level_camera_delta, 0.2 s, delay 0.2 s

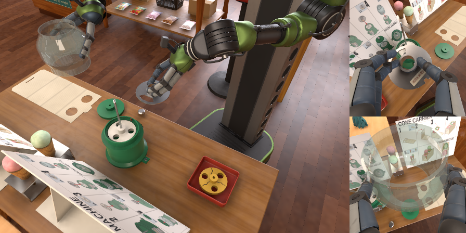R -316 395 645, -57 57 -58, -71 0 70, 126, tips 0 -77 143, 12 77 145, -12 74 146. L -63 464 534, -73 62 -29, -21 19 96, 34, tips 0 25 145, 12 -30 147, -12 -23 149. Base. Camera 1502, 0 75 67, 100 0 0

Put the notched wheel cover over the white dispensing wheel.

R500500500500500500494t500542508i500452508m500463507 L414462459500504500485t500493498i500500500m500510498 B500500500
